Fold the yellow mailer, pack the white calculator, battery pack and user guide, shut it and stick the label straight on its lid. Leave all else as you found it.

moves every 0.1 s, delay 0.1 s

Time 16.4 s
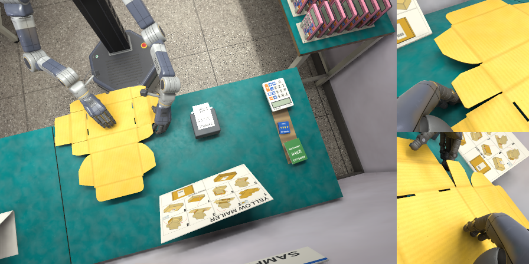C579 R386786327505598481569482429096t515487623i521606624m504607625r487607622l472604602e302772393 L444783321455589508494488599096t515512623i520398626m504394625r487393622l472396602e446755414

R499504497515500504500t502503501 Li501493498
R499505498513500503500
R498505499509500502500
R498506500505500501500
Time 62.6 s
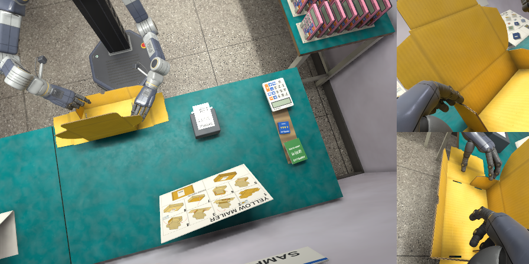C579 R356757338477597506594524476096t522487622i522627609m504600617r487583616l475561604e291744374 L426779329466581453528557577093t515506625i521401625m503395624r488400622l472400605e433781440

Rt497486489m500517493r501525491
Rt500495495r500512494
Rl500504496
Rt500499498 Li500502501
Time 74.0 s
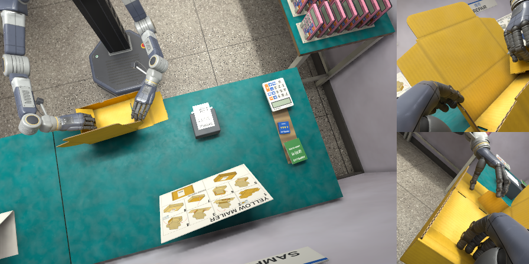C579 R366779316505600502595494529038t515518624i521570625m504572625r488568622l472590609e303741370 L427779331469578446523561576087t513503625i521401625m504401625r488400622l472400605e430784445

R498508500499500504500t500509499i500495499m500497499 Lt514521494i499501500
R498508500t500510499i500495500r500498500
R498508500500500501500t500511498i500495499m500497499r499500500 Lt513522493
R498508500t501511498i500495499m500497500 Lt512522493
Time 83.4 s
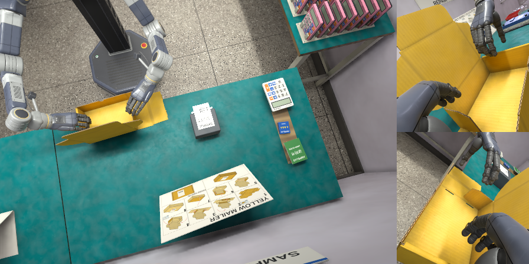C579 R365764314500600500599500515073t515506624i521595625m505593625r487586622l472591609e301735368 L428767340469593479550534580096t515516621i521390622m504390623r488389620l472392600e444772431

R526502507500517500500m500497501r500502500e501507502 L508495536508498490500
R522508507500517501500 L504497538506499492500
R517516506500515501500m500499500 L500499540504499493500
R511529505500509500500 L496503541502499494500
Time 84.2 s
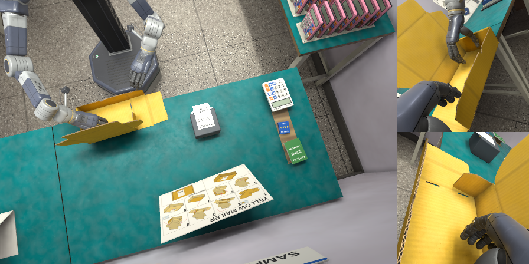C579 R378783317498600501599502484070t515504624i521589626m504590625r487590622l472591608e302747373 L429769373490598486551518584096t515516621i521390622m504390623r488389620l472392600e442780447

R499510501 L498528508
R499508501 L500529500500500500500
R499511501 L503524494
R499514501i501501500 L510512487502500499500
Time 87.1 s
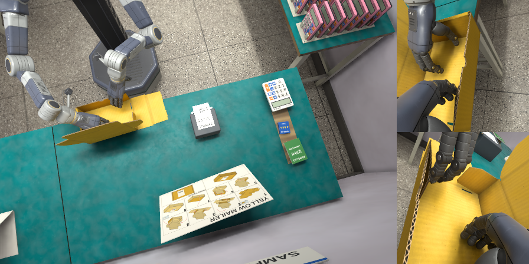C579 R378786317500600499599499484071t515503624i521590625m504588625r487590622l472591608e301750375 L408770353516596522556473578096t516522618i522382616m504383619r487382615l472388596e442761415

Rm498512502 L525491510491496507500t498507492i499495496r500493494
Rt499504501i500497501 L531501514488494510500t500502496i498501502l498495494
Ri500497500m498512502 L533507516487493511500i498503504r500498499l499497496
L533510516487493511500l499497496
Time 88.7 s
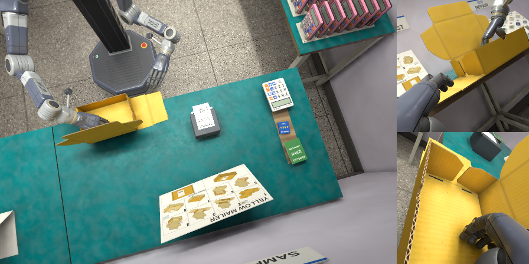C579 R378786317500600499599499484070t515505625i521588625m504590625r487590622l472591608e301750375 L438799379461576448512560579096t516536606i521370607m504369608r488369605l470376585e405789470

Ri500501500 L492528482492494505500
Ri500501500 L497516476495495503500
L502507473498497501500
L505502474499498500500
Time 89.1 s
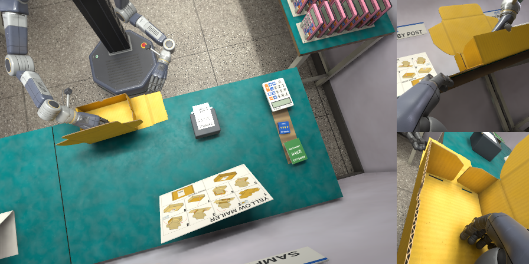C579 R378786317500600499599499484070t515505625i521589625m504590625r487590622l472591608e301750375 L435811371460565435500571571096t516536606i521370607m504369608r488369605l470376585e402789471

Ri500502500 L504499479
Rt499503500m499510502 L503499488500499500500
hold
Rt498502500 L500501499
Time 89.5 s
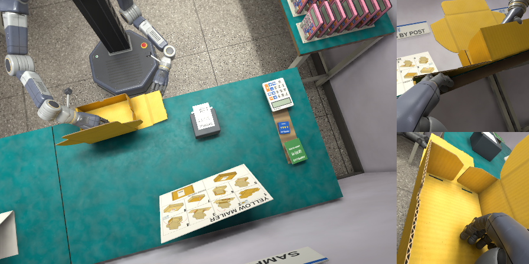C579 R378786317500600499599499484070t515505624i521589626m504590625r487590622l472591608e301750375 L436811363461564434498571570096t516536606i521370607m504369608r488369605l470376585e408789469

Lm500501499
Ri500499500 Lr499500500
hold
L501502499m500499500
L501502498r499500499
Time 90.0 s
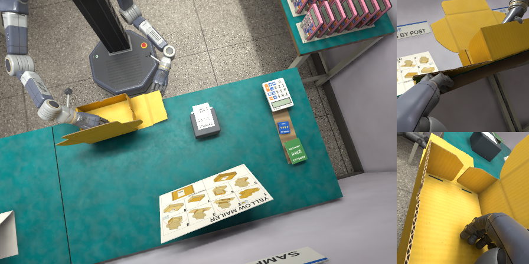C579 R378786317501600499599499483071t515504624i521590625m504590625r487590622l472591608e301750375 L436811363461564434498571570096t516536606i521370607m504371608r488369605l470376585e408789469

hold
Lr498500500
hold
L501500499t499498503i500502503m500502503r498502503l501503504
L501493499t500491508i500511509m500511509r499511509l502510511
L501485498t500488510i500512510m500512510r499511510l502511511
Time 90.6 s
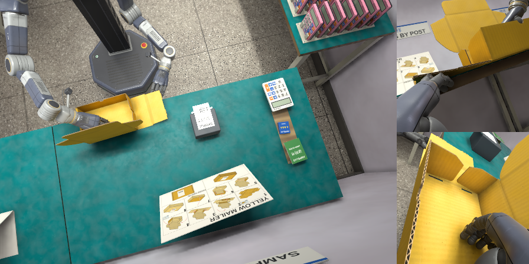C579 R378786317501600498599499483070t515504624i521590625m504590625r487590622l472591608e301750375 L436811363461564434498572570096t515536606i521371607m504370609r488370605l470377586e408789469

L501479497t500489508i500513510m500513509r500512509l501512510
L501477496t500492505i500512508m500512508r500512508l500511508
L501475494i500513508m500512507r500513507l500509506
Rm499510501 L500475492501501499500t500496502i500514506m500512504r500512505l500510506
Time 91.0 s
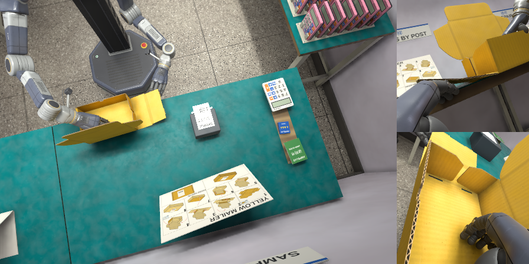C579 R378786317501600499599499483070t515504624i521590625m504590625r487590622l472591608e301750375 L437802362461564434498571570096t515523617i521386620m504386621r487385617l472392600e408789469

L499474491502503499500t500496502i500513503m500512501r500510502l500508504
L498474490503505498500t500493504i500509501m500512500r500513500
L498475489504506497500t500492504i500511500m500512500r500512500l501508503
L498475489505507496500t500489504i500511500m500512500r500512500l500503502e527498488
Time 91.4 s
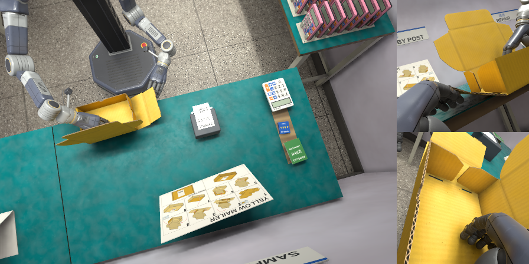C579 R378786317500600499599499483071t515504624i521589625m504590625r487590622l472591608e301750375 L436791359460567437502569572096t515517620i521403625m504402625r488401622l472403606e413789467

L497476488505508495500t500488502i500505500m500505500r500505500l500508503
L497477487504509494500t500491501i501504500m500505500r500505500
L494478486504510494500t500488500
L493480486505509494500t500496501m500501500
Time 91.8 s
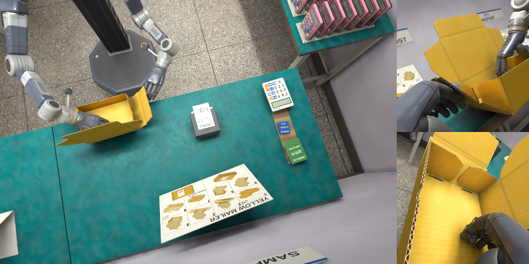C579 R378786317500600499599499483071t515504624i521589625m504590625r487590622l472591608e301750375 L435780354458574447516564575076t515504624i521413626m504412625r488412622l472411609e425788460

L491483486504510493500t500486501i500506500m500504500
L490487486504512492500t501474499i500513499m500507499
Ri499500500m499510502 L489489486504512492500t502464496i499517498m500510499
Rt499503500 L488490486503512492500t500504499i500492500m500497500
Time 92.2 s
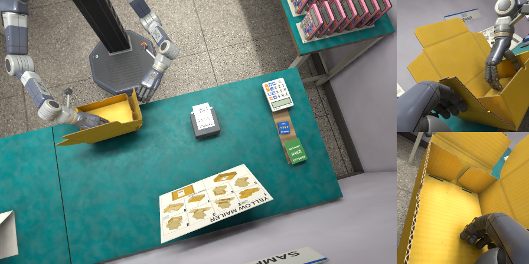C579 R378786317500600499599499483071t515504624i521589625m504590625r487590622l472591608e301750375 L431773349459581459535556575053t515488625i521422625m504418625r488414622l472412609e438782450

L487491485503512492500i500484501
L487492485502513491500i501480501m500493501
Rm499511502 L487494486502513491500i501487499
L488496486502513492500i501491499
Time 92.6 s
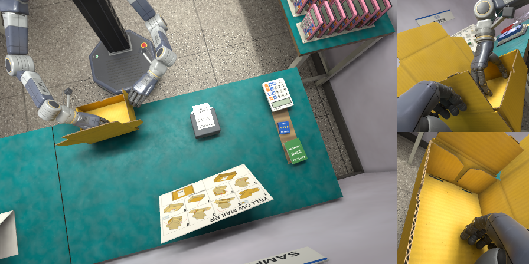C579 R378786317501600499599499484071t515504624i521589625m504589625r487590622l472591608e301750375 L426769344463588470555547569059t515489624i521415626m504415625r488414622l472412609e447775439

L487498487501514493500
L485500487500515494500
L485503487500514495500i501489500
Rt499504501 L487505488501513495500i501491500
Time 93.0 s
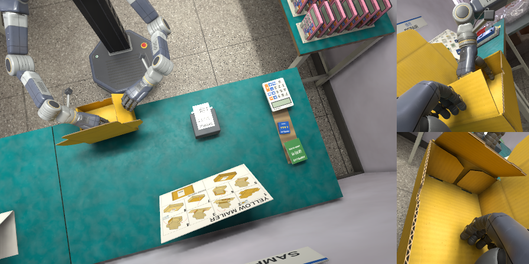C579 R378786317501600499599499484071t515504624i521589625m504589625r487590622l472591608e301750375 L421767339468592478573539556062t515491624i521415625m504415625r488414622l472412609e451766428

Ri501500500 L489506489502512495500
Rm500511502 L489507490502512495500i501499500
L490508491502512496500i500504500
L491508491501511497500i500507500
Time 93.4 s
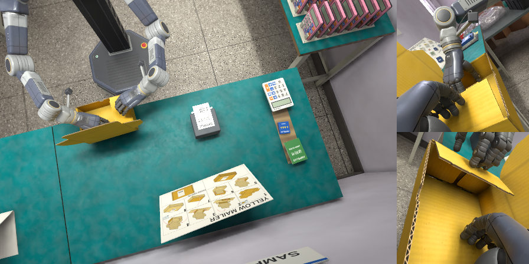C579 R378786317500600499599500483070t515504625i521589625m504589625r487590622l472591608e301749374 L416769335471595486585532541065t515492624i522406625m504416625r488414622l472412609e450758419

Rm499512502 L492507492500509498500i499507500m500498501
L494506494500508499500m500498501
L497505496
Lm500498500
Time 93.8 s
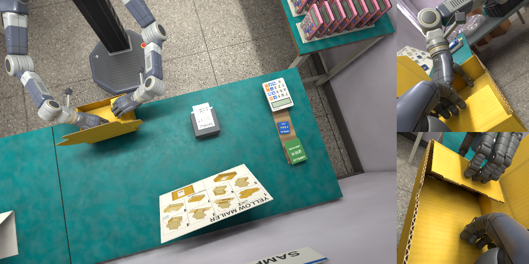C579 R378786317500600499599500483070t515504625i522589625m504589625r487590622l472591608e301749374 L413771332472596491591530528062t515492624i521414625m504415625r488414622l472412609e448752412

Rt498503500
hold
hold
Rm498511502 L498506499501500497500t500495500i500505500m500504500r500504500l500503500
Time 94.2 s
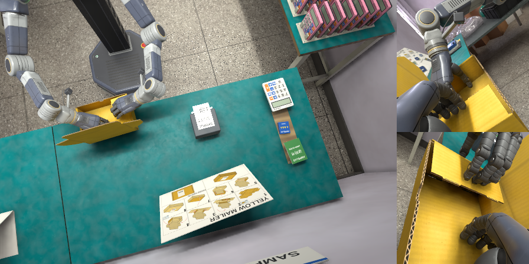C579 R378786317500600499599499483070t515504625i522589625m504590625r487590622l472591608e301749375 L413772331472596491592530527063t515492624i521414625m504413625r488414622l472412609e447752412

L496510498502500494500t500494500i500506500m500505500r500505500l500504500
Rt498503499 L497513498503500493500m500505500r500505500l500504500
L499513499503500492500t499500500i500505500m500505500r500505500l500503500
L499512499503500490500t500495500i500503500m500501500r500505500l500505500
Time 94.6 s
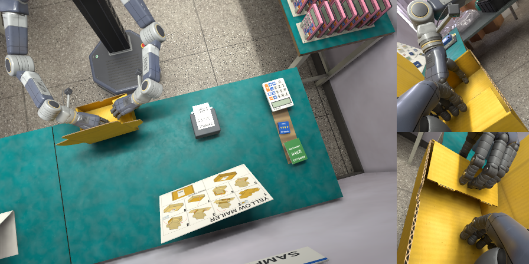C579 R378786317500600499599499484070t515504624i522589625m504589625r487590622l472591608e301750375 L412775331478597493593523528055t515488624i521419625m504418625r488418622l472416610e447751411

L499510499504500489500t500492500i500502500e501493496
L500509499503500491500t501491499i500502500m500501500r500503500l500504500
Rt498503501 L501508500502500493500i500503500m500502500r500503500l500503500
L501508500502500494500i500504500m500503500r500503500l500503500
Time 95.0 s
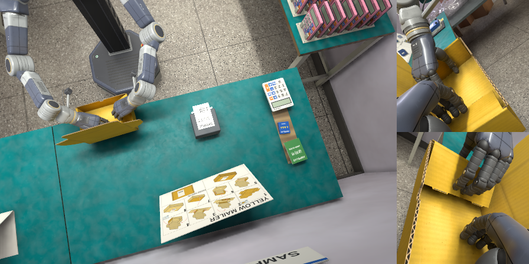C579 R378786317501600498599499484070t515505624i522589625m504589625r487590622l472591608e301750375 L412779331492600498595508529049t515485624i521422625m504419625r488423622l472422610e447749409

Rm499512501 L501507500502501495500t500494500i500504500
L501507500t500494500i500504500m500503500r500502500l500502500
Rt499502500 L501507500t500494500i500504500r500502500l500502500
L502506500t500492499i500504500m500503500r500503500l500503500
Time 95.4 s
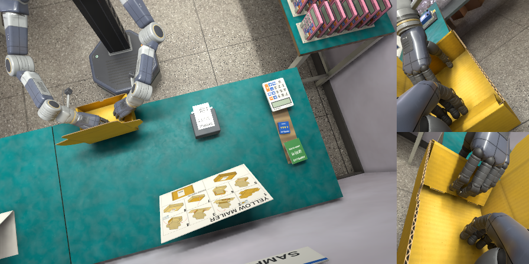C579 R378786317500600499599499483069t514505624i522589625m504589625r487590622l472591608e301750374 L413781332499600500596501528042t515481624i521426625m504422625r488426622l472425610e446748409

Ri499500500 L502505500t501491499i500505500m500503500r500503500l500503500
L502505500t501490498i500506499m500504499r500503500l500503500
Rt499501501 L502505500t501489498i500506499r500503500
L501505500t500488498i500506499m500503500l500502500
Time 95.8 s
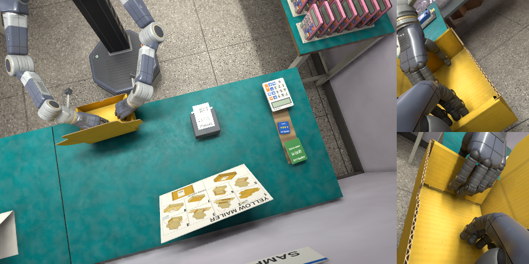C579 R378786317500600499599499483070t515505624i521589625m504590625r487590622l472591608e301750374 L414783332499600500596501528034t516477624i521429625m504426625r488430622l473428610e446749409

L501505500t500489498i500506499m500503500r500502500l500502500
L501504500500500500500t501488498i500507499m500503500r500502500
L501504500t501487497i500507498m500503499r500502500l500503500
Rt499500500 L501503500t501487497i500508499m500503500r500502500
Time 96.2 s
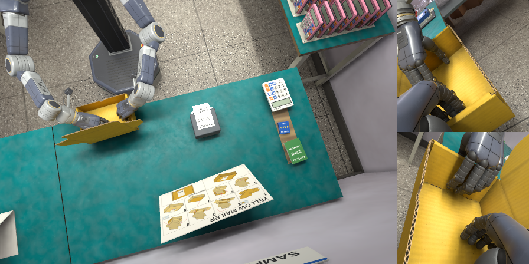C579 R378786317500600499599500483069t515505625i521589625m504589625r487590622l472591608e301749374 L415784332500600500596500528026t515472623i521433624m504430624r488433622l473430610e447749410

Rt500501500i500498500m500503501 L502502500t501486496i500509498m500503499r500503499
Rt501505500i500496500m500499500 L502502500t501485496i500511498m500503500r500504499l500502500
Rt501508500i500494500m500498500 L503501500t501484496i499512497m500504499
Ri500496500 L504500501t501483495i499513497m500505499
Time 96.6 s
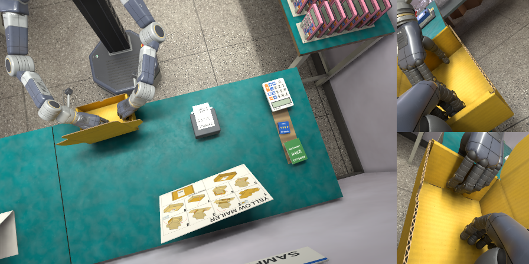C579 R378786317500600499599500483069t515504625i521589625m504589625r487590622l472591608e301749374 L415784332500600500596500528023t516471623i521433625m504432624r488433622l473433610e447749410

Rt500506500i500497500 Lt501482494i499514496r500504499l500502500
Rt500505500i500498501m500500501 L504499500t502481494i500516495m500506498
Rt500504500i500499501
Rt500503500 L504499501t502479493i500518495m500508498r501505498l500501500
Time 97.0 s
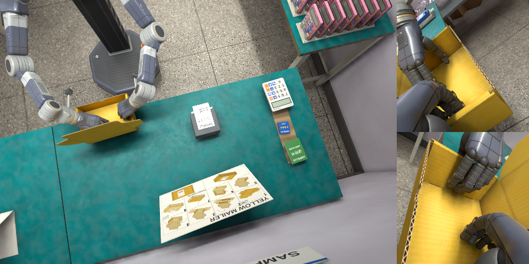C579 R378786317500600499599500484070t515504624i521588625m504588624r487590622l472591608e302749374 L416783333499600500596501528021t515469623i521433625m504432625r487434622l473435610e447749410

Lt502478492l500501500
Rt500502500 L503498500t502477492i499519494m501509498
Ri499500500m500501500 Lt502476491i499520493m501509497l500502500
Rt500502500 L501497500
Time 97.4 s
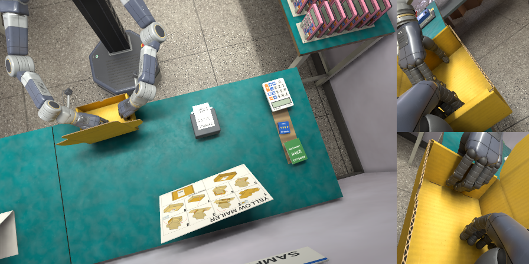C579 R378786317501600499599499484070t515504624i521588626m504588625r487590622l472591608e301750374 L416783333500600500596500528016t516466623i522436625m504435624r488436621l473436610e447749410

Ri500501500 Lt502476490i499519493m500508497r500503500l500503500
Lt502475489i498518493m500507497r500501500
Lt503475489i498516494m500506499r500501500l500503500
Rt500502501 Lt503474488i499516494m500505499r500501500
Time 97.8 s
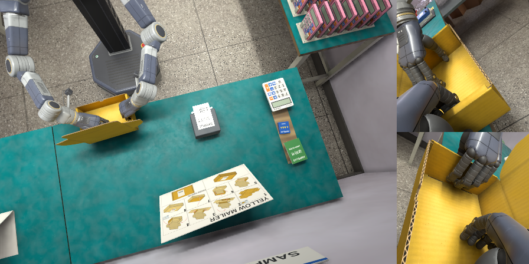C579 R378786317501600499599499484070t515503624i521588625m504588625r487590622l472591608e301750374 L417784333500600500596500528004t515461622i521443624m504442622r488439620l473439610e448750410

Lt504473487i500517494m500506499l500502500
Lt504472486i499518492m500507497r500501500l500503500
L498499499t503471486i498519492m500508497r500501500
L498502499r500501500l500503500
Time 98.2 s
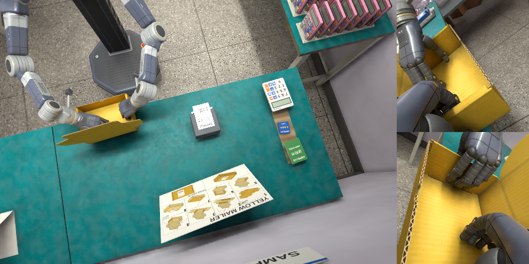C579 R378786317500600499599500484070t515504625i521588625m504588625r487590622l472591608e301749374 L417783333500600500596500528004t516462623i521443624m504443623r488440620l472442610e448750410

L499506499t504470485r500501500l501503499
L499510500
Rt500501500 L499512501
hold
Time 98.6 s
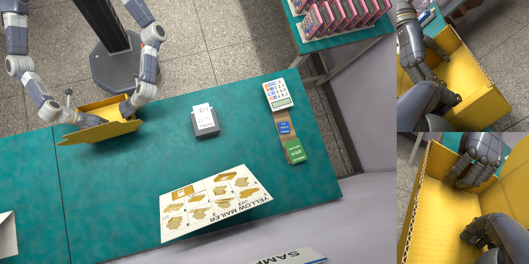C579 R378786317500600499599500483070t515504625i521588625m504588625r487590622l472591608e302749374 L417784332499600499596501528003t517462623i526445624m504444623r488441620l473444609e447750410

Lt503468484i494515493m501506498r500501500
hold
hold
hold
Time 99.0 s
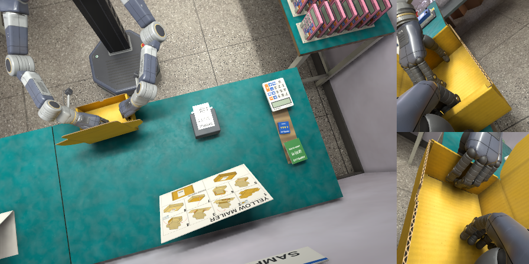C579 R378786317500600499599500483070t515504624i521589625m504589625r487590622l472591608e302749374 L417784333499600499596501528003t517462623i522444625m504443624r488442620l473443609e447750410

L499509500t503472487i498515494m500506498r500501500
L499506500t501486495i499507498m500503499l500501500
L499503500t500501500i501500500m500500499r500499500l500499500
L499498500t500502500i500498500m500498500r500498500l500498500
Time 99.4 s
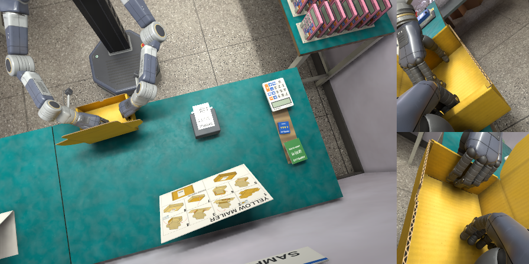C579 R378786317500600499599500483070t515504624i521588625m504588625r487590622l472591608e302749374 L417784333499600499596501528005t516463623i522443625m504443624r488442620l472443610e447750410

L499484499t500502500i500497500m500497500r500496500l500498500
L500469498t500503499i500496499m500496500r500495500l500496500
L502462496t500507500i500493500m500493501r500493501l501492500
L505466496t500508500i499493500l500493500e504478492
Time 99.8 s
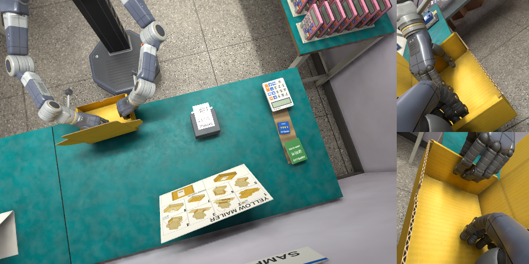C579 R378786317500600499599500484070t515504624i521588625m505588625r487590622l472591608e301749374 L417774332499600500596501528012t516467623i522440624m504439624r488437620l473440609e448747409

L511479498t499506501i499495501m500495501l500492500
L515492501
L511502501r499499500
L504506500
